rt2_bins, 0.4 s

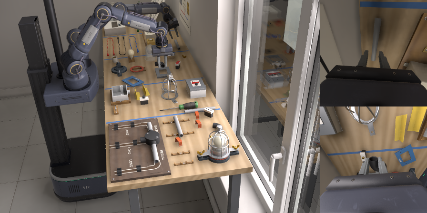R 561 -225 131, -1 15 -99, -100 -1 1, 25. L 737 360 71, 30 8 -95, -96 2 -29, 31. Base. Camera 312 -2135 1023, 10 85 -52, 99 -15 -6

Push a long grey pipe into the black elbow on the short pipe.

0 128 128 128 128 128 128 254 131 127 114 128 129 127 182 128 128 128
